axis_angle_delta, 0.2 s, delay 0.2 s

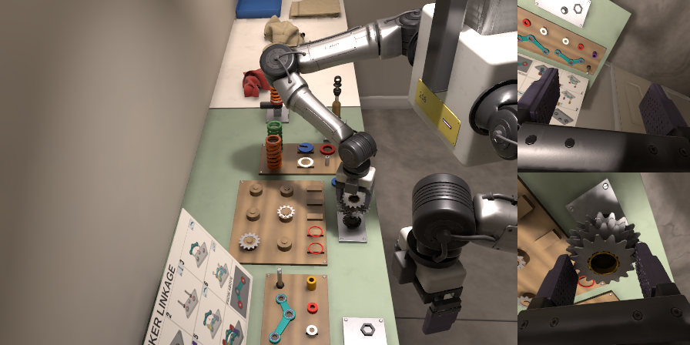R 260 -39 119, -4 -4 -100, -82 57 1, 68. L 371 499 433, 0 0 -100, 0 100 0, 94. Base. Camera 651 876 1040, -11 -76 -64, -98 19 -6

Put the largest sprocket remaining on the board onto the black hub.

right position: 0.0 0.0 -0.4; rotation: 0.81 -0.59 0.01 2.9; gripper: 5.6
left position: 0.0 0.0 0.0
base: 0.0 0.0 0.0
